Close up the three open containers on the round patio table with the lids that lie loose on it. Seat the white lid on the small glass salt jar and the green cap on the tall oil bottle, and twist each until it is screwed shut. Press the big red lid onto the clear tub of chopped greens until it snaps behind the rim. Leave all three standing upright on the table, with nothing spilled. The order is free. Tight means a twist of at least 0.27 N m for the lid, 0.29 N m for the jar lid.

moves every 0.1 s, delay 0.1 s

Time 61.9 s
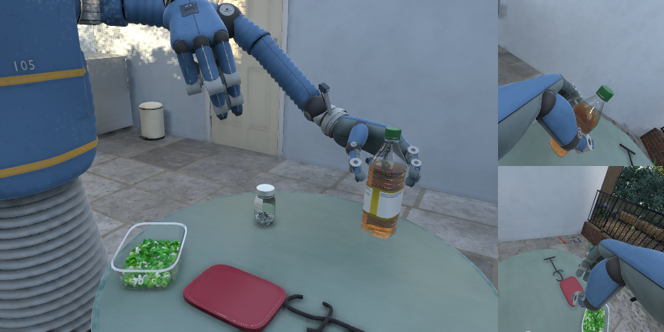C522 R491541441525597499510496401045t526539698i542610699m511610700r482564606e381425434 L588591467496545411400500505099t527488698i542362700m511363700r481436606e482502579

R500493493499485503500 L498485525
R500497490499481504500 L497482530
R500505487499478505500 L496481534500499500500
R501511486499478505500t500495501i500505501m500505500e498512469 L494483535500498500500
R501514487499480504500t500487501i500514501m500513500 L491486533500495500500
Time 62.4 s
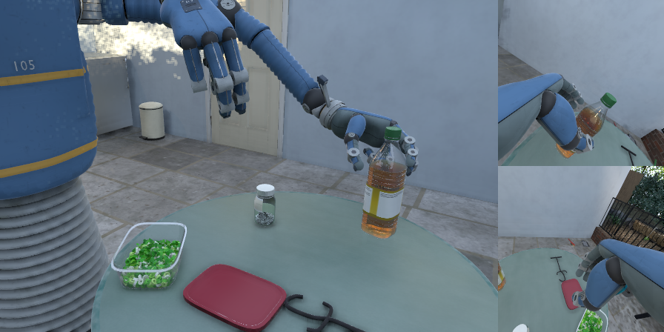C522 R491540439520598501531495405045t526539698i542610699m511610700r482564606e377423427 L588586476497546411400500504099t527488698i542363700m511363700r481436606e482497588

R500514489499484503500t500479500i500521500m500520500 L486489529499493500500e494497535
R499512491499487502500t500475500i500524500m500523500 L482491525499492500500e494495531
R499511492499488502500t500474500i500525500m500525500 L480492523499492500500e496489521
R499512492499488502500t501477500i500524500m500526500e505512491 L479492521499492500500e497481511
R500513491498488502500t501476499i500525499m500526500e505514486 L478492519500491500500e499474503
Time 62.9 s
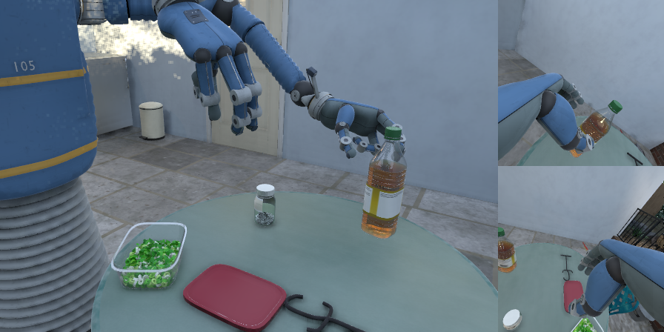C522 R492546435513599504553496415104t526510699i542640700m511639700r482564606e375426418 L585582489506545411400500493099t527488698i542363700m511362700r481436606e480492605

R500514491498488502500t500483498 L477492518500491500500e499471498
R500516491498486502500t500490498m500509499 L476493521500490500500e499469494
R500519489498482502500 L474493526500489500500e498470495
R501522488497479503500 L474493529500489501500e497476500
R500524488496477503500t500499500 L478494525500492501500e497485503
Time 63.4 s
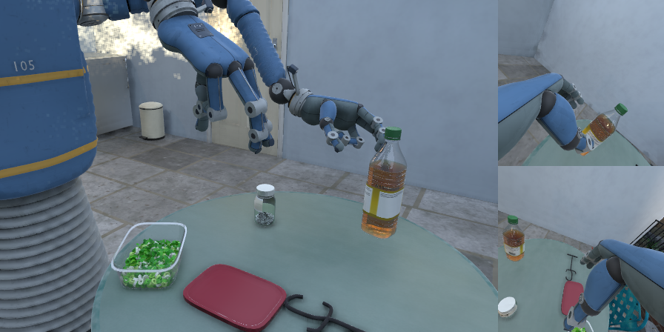C522 R492553431508600503569497428154t526485697i542665699m511666699r482564606e375430411 L578580500522545413403501476099t527488698i542363700m511362700r481436606e478477606

R501524487496477502500 L484495517500496501500
R501524488495477502500 L492496508
R501524488495477501500
R500523488495477501500
R499522488495477501500
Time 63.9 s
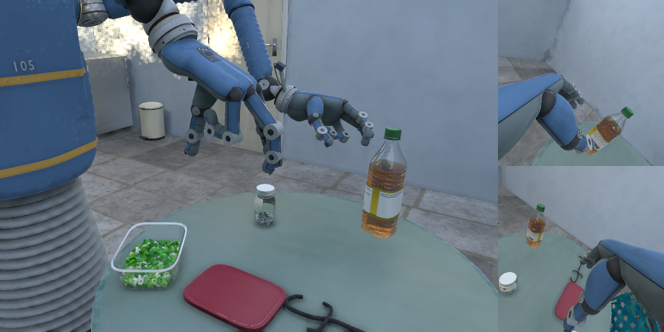C522 R493563426502600499589497455154t526484697i542665699m511666699r482564606e374437403 L572579507529546416405500468099t527488698i542363700m511362700r481436606e477471609

R499521489495477501500e503524483
R499521489495477501500
R500522489495477500500
R500522488495477499500
R499522488495477499500 L498498500
